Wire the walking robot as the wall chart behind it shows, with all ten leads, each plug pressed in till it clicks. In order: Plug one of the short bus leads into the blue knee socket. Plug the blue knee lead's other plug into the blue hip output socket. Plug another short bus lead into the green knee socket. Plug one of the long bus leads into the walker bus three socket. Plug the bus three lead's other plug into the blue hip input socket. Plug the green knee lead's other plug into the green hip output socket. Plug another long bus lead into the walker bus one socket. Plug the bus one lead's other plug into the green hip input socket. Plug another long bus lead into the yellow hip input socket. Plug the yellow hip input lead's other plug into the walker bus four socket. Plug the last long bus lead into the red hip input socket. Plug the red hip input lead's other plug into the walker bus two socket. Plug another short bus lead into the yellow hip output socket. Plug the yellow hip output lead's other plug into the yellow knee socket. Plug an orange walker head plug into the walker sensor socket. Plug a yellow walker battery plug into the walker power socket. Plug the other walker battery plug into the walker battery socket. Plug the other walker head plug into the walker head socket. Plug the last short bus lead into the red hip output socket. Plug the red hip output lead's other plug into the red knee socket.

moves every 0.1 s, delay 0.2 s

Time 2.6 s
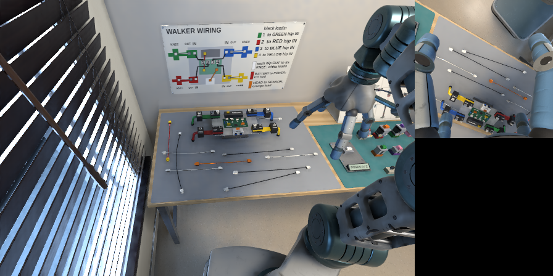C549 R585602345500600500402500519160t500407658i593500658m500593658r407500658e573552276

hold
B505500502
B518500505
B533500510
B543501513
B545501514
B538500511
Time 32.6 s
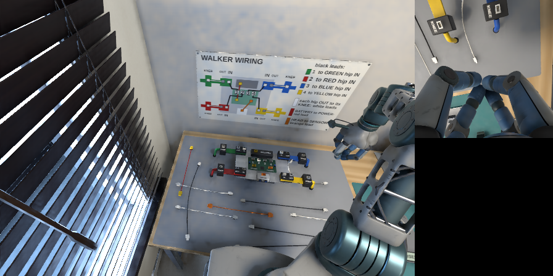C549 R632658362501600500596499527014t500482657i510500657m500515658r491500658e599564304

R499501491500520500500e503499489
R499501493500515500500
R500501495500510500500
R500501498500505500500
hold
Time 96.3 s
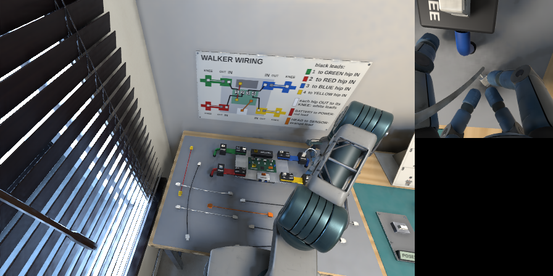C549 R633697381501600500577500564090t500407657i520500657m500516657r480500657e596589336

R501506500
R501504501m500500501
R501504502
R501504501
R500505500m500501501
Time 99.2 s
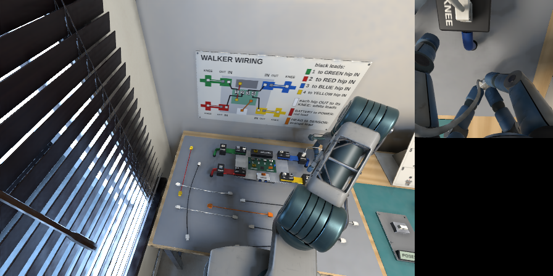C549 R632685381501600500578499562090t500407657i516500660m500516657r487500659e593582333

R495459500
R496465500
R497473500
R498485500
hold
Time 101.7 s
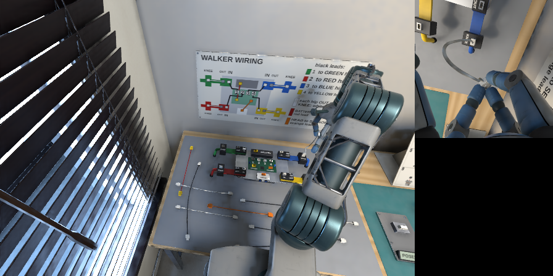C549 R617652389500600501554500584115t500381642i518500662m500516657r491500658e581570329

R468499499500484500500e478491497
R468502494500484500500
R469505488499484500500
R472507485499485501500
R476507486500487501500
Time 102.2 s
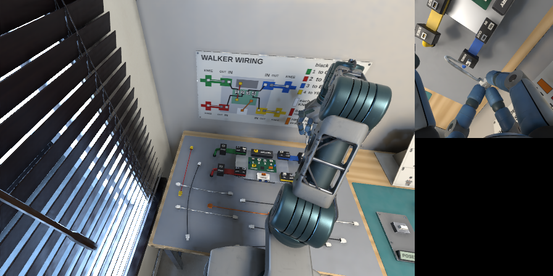C549 R602652387500600500530499595115t500381642i518500662m500516657r491500658e571565326

R482505489500490500500
R490503493500494500500
hold
hold
hold
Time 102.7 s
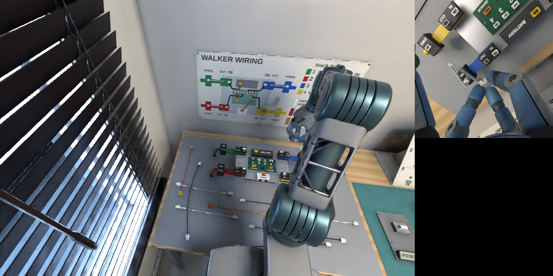C549 R594655383500600501515499599115t500381642i518500662m500516657r491500658e566561322

Rt500506504r500500499
Rt500519513i491500497
Rt500519512i492500497
Rt500518510r505500497
Ri494500498r509500496
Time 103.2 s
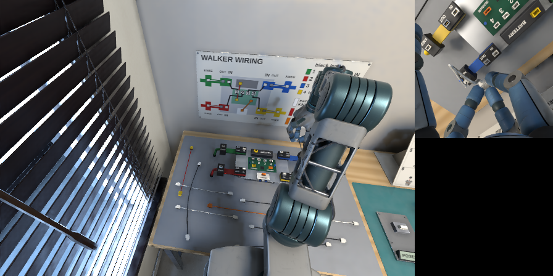C549 R594655383500600501515499599100t500397653i515500661m500516657r487500659e566561322

Rr512500494
Ri493500497
Rr512500495
hold
hold
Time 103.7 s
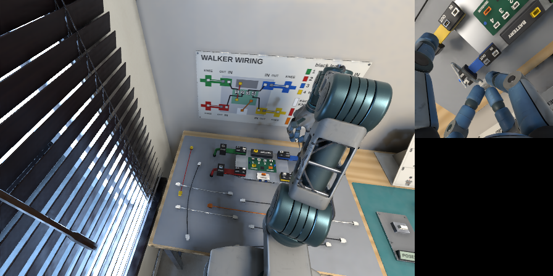C549 R594655383500600501515499599091t500406657i517500662m500516657r490500658e566561322

R498511499499500500500
R496524498
R496530500
R497529502
R498526504
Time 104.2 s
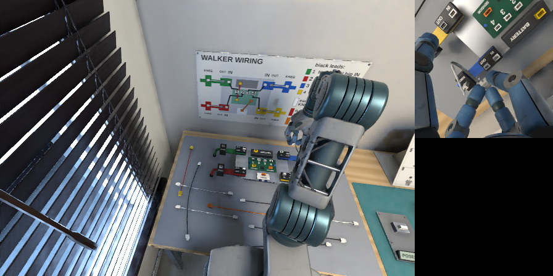C549 R593665382499600499515501599091t500406657i518500662m500516657r490500658e567563325

R498522506
R499513505
hold
R500500500
hold
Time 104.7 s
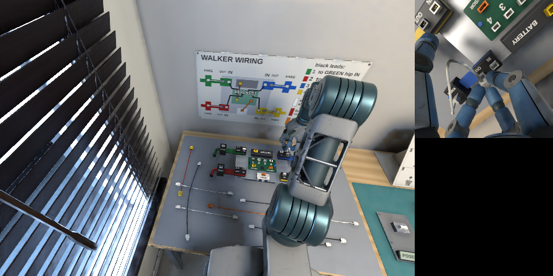C549 R592672384499600500515500599091t500406657i518500662m500516657r490500658e568567330

R500501500
R502505500500500499500
R504509499
R503510499
R502508500
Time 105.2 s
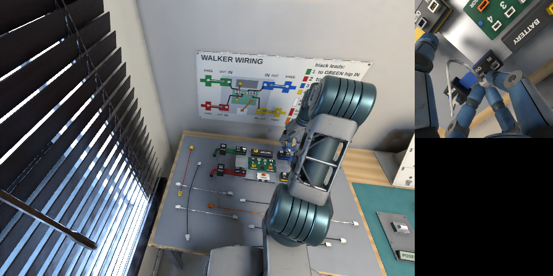C549 R593675384500600500515500599091t500406657i518500662m500516657r490500658e568568331

R501507501
R500508501r500500499
R501509499500501500500
R501508498i492500497r501500498
Rr504500497
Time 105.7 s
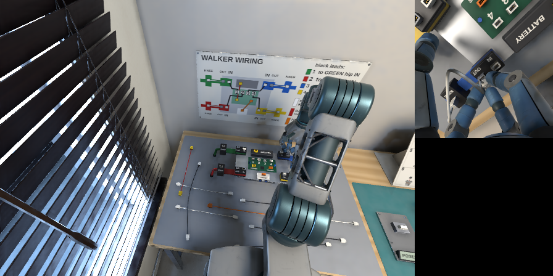C549 R593677385500600501515499599091t500406657i516500661m500516657r488500658e569569332

Rr507500496
R503504498r510500495
Rr509500497
Rr507500498
R500500500500500500500r506500499
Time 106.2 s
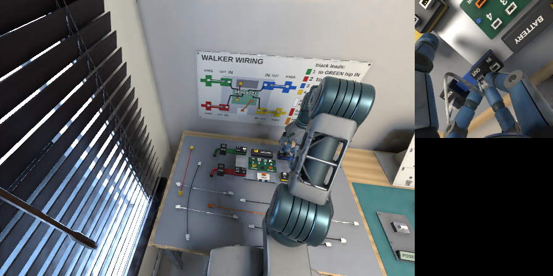C549 R593677385500600501515499599091t500406657i516500661m500516657r489500657e569569332

Rr507500499
Rr508500497
Rr509500496
hold
R500501500r506500496
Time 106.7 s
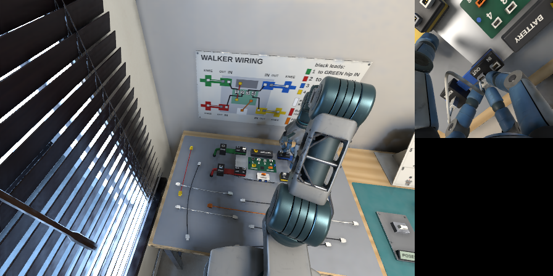C549 R593676385500600501515499599091t500406657i517500662m500516657r490500659e569569331

R500500500r504500497
R500499499499499500500r502500497
R501495498
R501490497r505500497
R499490492r507500496
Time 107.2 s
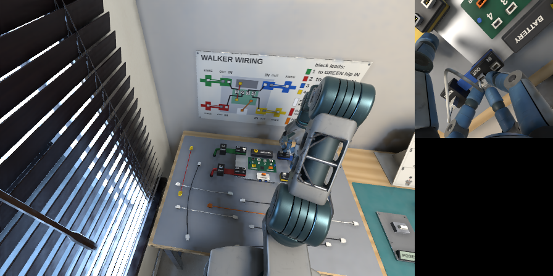C549 R593676385499600500514500599091t500406657i517500661m500516657r488500658e569568331

R498494487
R499497488
hold
hold
hold
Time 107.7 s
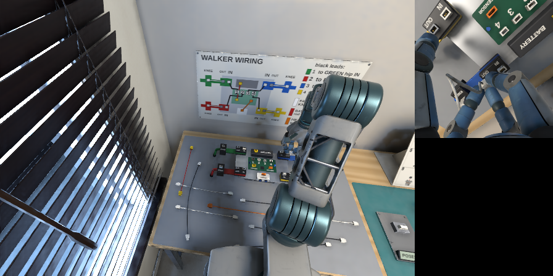C549 R593672380500600500514500599091t500406657i516500661m500516657r488500658e568565327

Rt500504500m500498500r504500500
Rt500515504r505500500
Rt500527506r506500499
Rt500527505r509500497
Rt500527503r511500495
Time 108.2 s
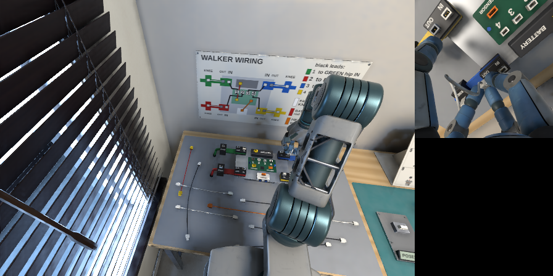C549 R593673380500600500514500599075t500421661i516500661m500515658r488500660e568565327

Rt500527499r511500494
Rt500527497m500499500r509500495
Rt500524496m500498499r507500495
Rt500519497r506500496
hold
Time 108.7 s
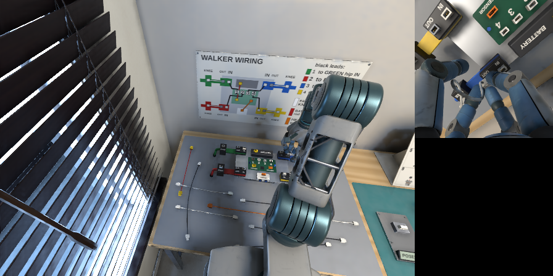C549 R593672380500600500514500599028t500467660i517500662m500514658r489500658e568565327

hold
hold
R499502495
R498504491
R499507493
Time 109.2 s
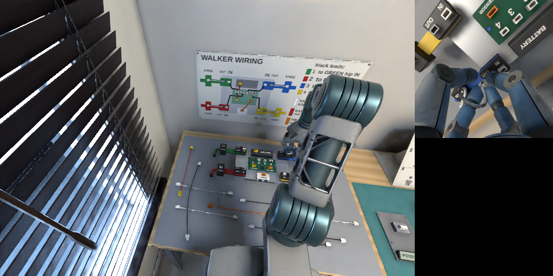C549 R592673380500600500514500599020t500475659i517500662m500514657r489500658e568565327

R500508498
R501506502
R501502504
R501500506t500507499m500501501r502500500
R500501506t500507498r503500498
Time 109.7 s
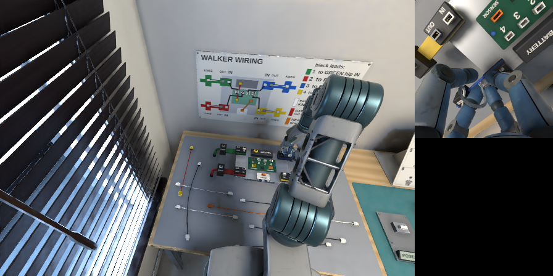C549 R592676379500600500514500599019t500475659i517500662m500513657r489500658e568566328

R501502505m500503502r505500497
R501502505r508500495
R501503504m500507504r510500495
R501503504m500509504r513500493
R501503504m500512505
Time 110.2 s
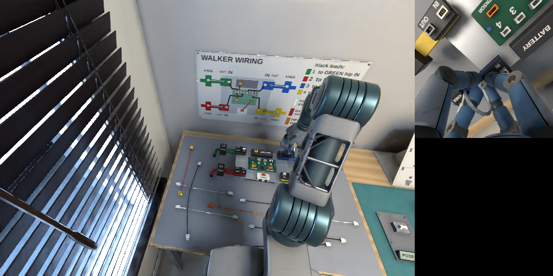C549 R593676381499600500515500599010t500482657i516500661m500511656r488500658e569567329

hold
hold
Rt500505500i491500496m500493499r500500501
Rr499500500
Rt500505500m500488497
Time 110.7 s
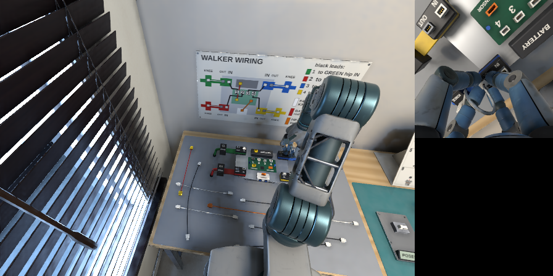C549 R593676381499600500514501599018t500483657i517500661m500519660r489500658e569567330

R500503502500501499500t500504498i485500494m500491496r510500496
Rt500513493i472500485m500480488r524500487
Rt500521487i461500473m500469477r536500476
Rt500523486i458500469m500466474r538500472
R502503500t500522486m500467474
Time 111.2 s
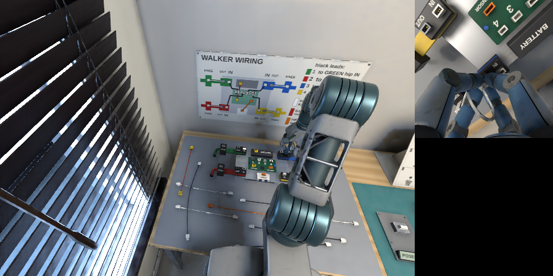C549 R592676382500600500515500599003t500487657i514500660m500509657r488500659e569567330

R502500499
R502496498
R501492498
R500488500t500518489i463500474m500472479r533500477
R500490501t500515491i467500479m500476483r529500481
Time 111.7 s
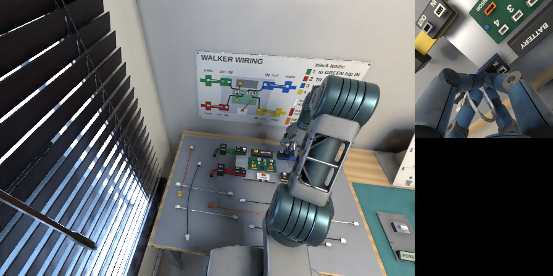C549 R593673381500600500515500599002t500487656i514500660m500508657r488500659e568566328

hold
hold
hold
hold
hold
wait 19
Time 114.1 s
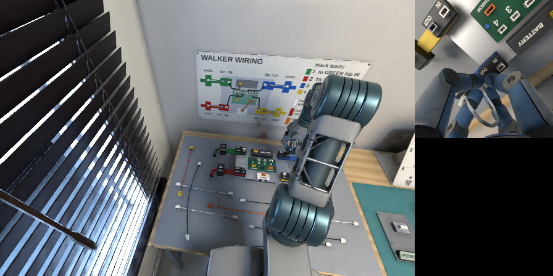C549 R593672381500600500515500599003t500487656i514500660m500509657r488500659e568565328

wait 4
Rt500514493i506500500m500476484r494500500
hold
Ri506500500r494500500
Ri506500500r494500500
Ri506500500r494500500
Ri507500500r494500500
Ri508500501r492500501
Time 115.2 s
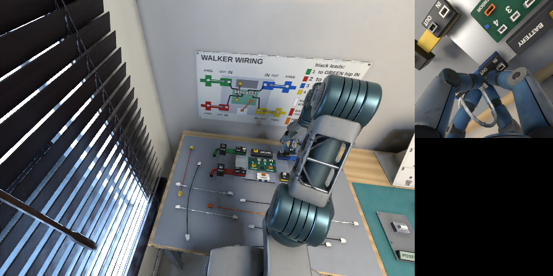C549 R593672381500600500515500599003t500487657i523500660m500509657r480500658e568565328

hold
hold
hold
hold
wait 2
Ri506500499r496500499
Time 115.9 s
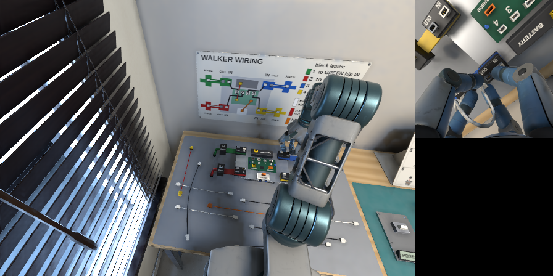C549 R593672381500600500515500599003t500487657i529500661m500509657r473500659e568565328

hold
Ri506500499r497500499
Ri506500499r498500499
Ri506500499
Ri506500499
hold
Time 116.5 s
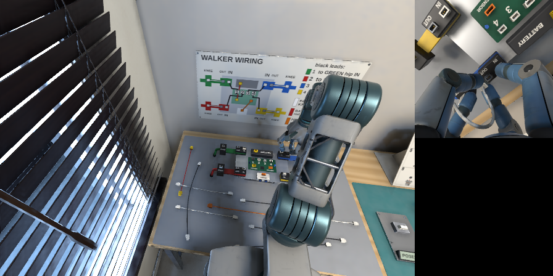C549 R593672381500600500515500599003t500487657i539500659m500509657r470500657e568565328

hold
hold
R497503503i506500498
R495505507
R496504506
Ri502500500
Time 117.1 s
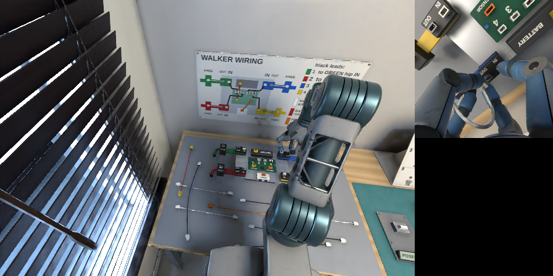C549 R592673383500600500515500599003t500487657i546500658m500509657r470500657e567566329

hold
R500500500
hold
R500501500
R501502500
R501504500
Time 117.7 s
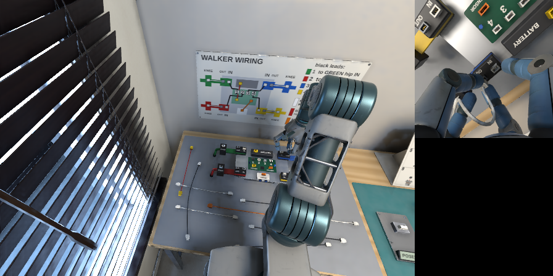C549 R591673383500600500515500599003t500487657i548500658m500509657r470500657e567567329

R501505500501499500500
R500506500
R500506500
R500507500
R500508500
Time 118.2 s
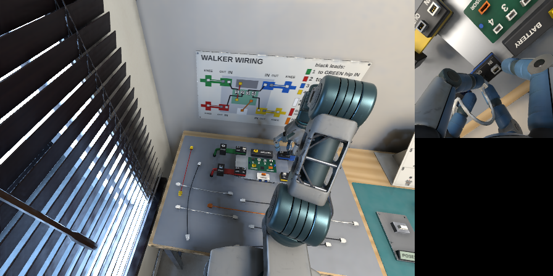C549 R592675384500600501514499599003t500487657i548500658m500508657r470500657e568567330

R500508500
hold
hold
hold
R500503500
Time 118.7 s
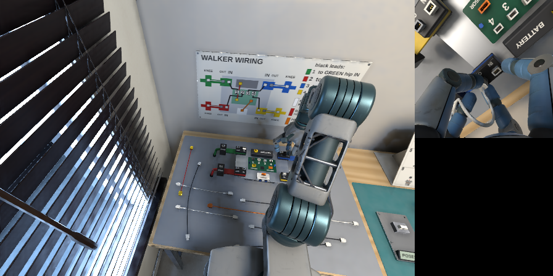C549 R592676384500600501514499599003t500487657i548500658m500508657r470500657e568568331

R500501500
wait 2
Rt500498499m500497497
R500501500t500492498m500506500
Rt500492498
Rt500491498m500506500
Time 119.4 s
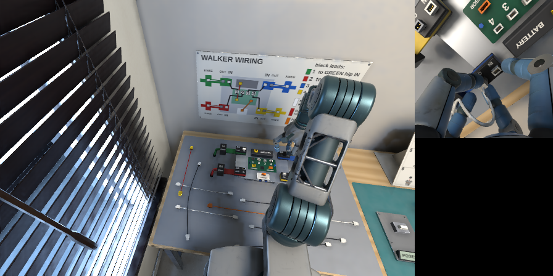C549 R592676384500600500514500599007t500484656i548500658m500510657r470500657e568568330

Rt500495501m500506500
Rt500498502m500507500
Rt500500503m500505501
hold
hold
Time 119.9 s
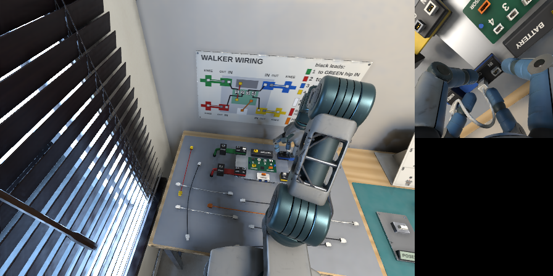C549 R591676383500600500514500599024t500476657i548500658m500519657r470500657e568568330

hold
hold
R500490500
R500479500
R500470500
R500467500
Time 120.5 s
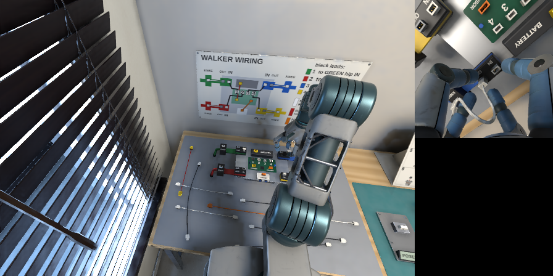C549 R591672383500600501514499599025t500476658i548500658m500520658r470500657e567566328

R500467500
R500467499
R500466500
R500467500
R500470500
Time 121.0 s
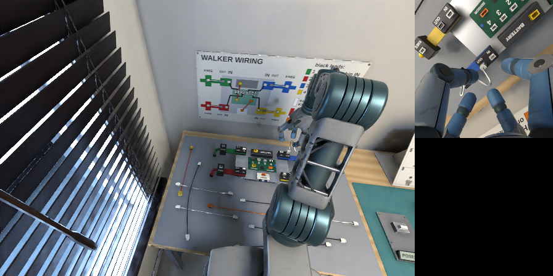C549 R592654383500600501514499599025t500476658i548500658m500520658r470500657e565561322

R500475500
R500486500
hold
hold
hold
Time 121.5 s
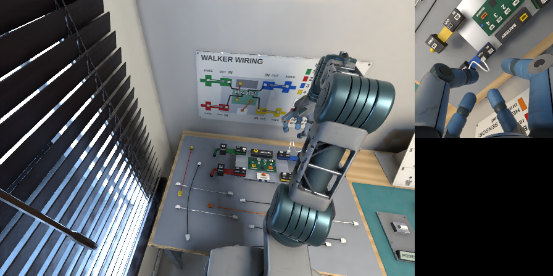C549 R591644383500600500514500599025t500476658i548500658m500520658r470500657e564559319

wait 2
R500500499500499500500
R500499497500495500500
R500499494500491500500e505497494
R500500491500488500500e508496490
R501500487500485500500e509495487
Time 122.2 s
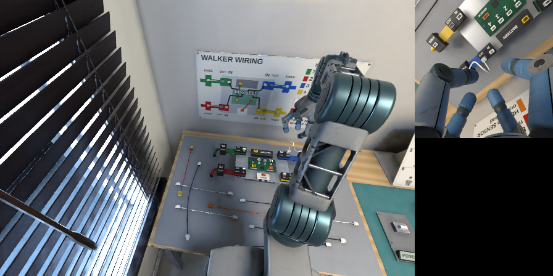C549 R591644382500600500505500600025t500476658i548500658m500520658r470500657e564559318

R500500484500482501500e510495483
R500500480500479501500e512494479
R501501476499477500500e513494475
R501502471499475500500e514494472
R500503467500473500500e514494467
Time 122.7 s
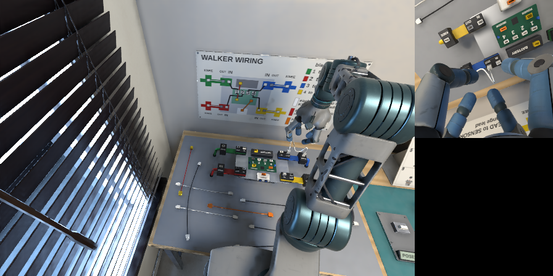C549 R591644373500600500472500596025t500476658i548500658m500520658r470500657e570556307

R500503464500472501500e515494464
R500504460499472501500e515495462
R499505458499472500500e514497460
R499505457500473500500e513497459
R498506457500474501500e512498459
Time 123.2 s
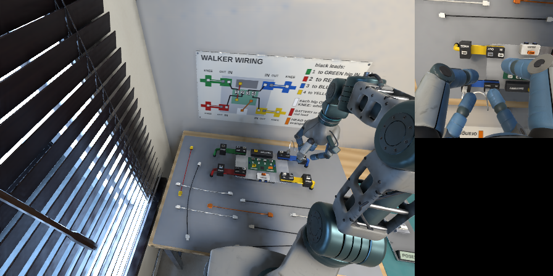C549 R591646353501600500428500570025t500476658i548500658m500520658r470500657e577553287

R498506458499476501500e510499461
R497506461499477500500e509500464
R497506464499480500500e508500467
R498506468499483500500e506500471
R498505473499486501500e505500476
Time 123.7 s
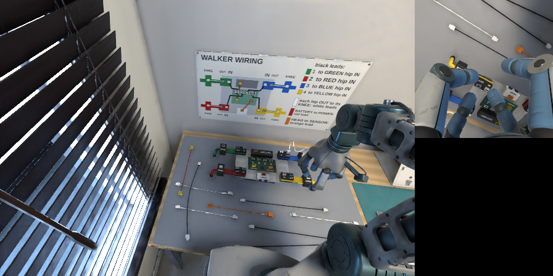C549 R590649331501600501405500532025t500476658i548500658m500520658r470500657e582552266

R498504480499489501500
R499502486499493500500
R499501493500497500500
R499501498500499500500
R500500500
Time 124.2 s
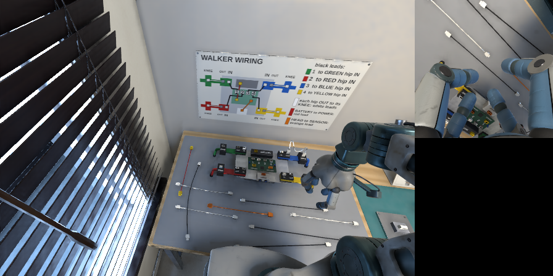C549 R589651321500600500401500515025t500476658i548500658m500520658r470500657e583553257

hold
hold
Rt500488500i493500501m500497500r506500501
Rt500481503i494500502
Rt500480503i494500502m500498500r506500501
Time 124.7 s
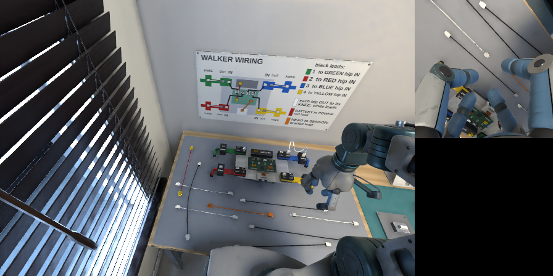C549 R589651321500600500401500515030t500470658i545500658m500519658r472500658e583553257

Rt500479502i494500502r507500500
Rt500482500i494500502r507500500
Rt500483498i493500501r506500499
Rt500484497i491500499
Rt500488498i490500499
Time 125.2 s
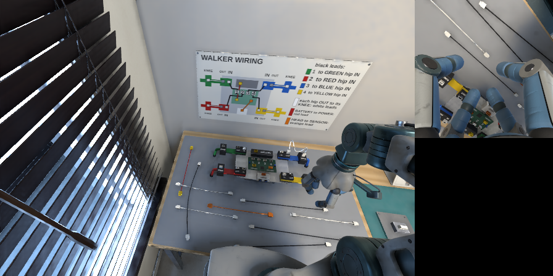C549 R589651321500600500401500515057t500442660i537500661m500518658r481500658e583553257

Ri490500499
Ri490500499
Ri490500498
hold
R500502500
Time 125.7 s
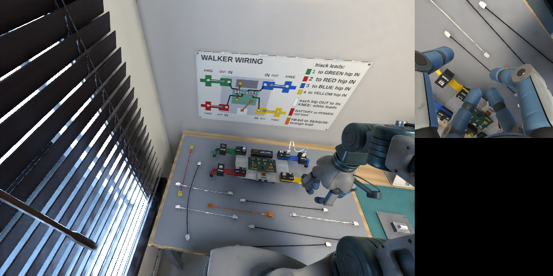C549 R589651321500600500401500515069t500430658i521500659m500518658r482500658e583553257

R498511499i498500499
R496522498500500501500e505499512
R494534497500499501500e507500520
R494542496e506503526
R495542497e503506528
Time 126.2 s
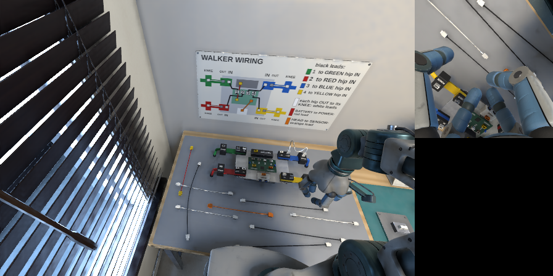C549 R587662321499600500401499514069t500430658i518500658m500518658r482500657e585552263

R497538498e502510526
R498535499e501511525
R499534499e501513524
R500534500e501515524
R500534500e501516526
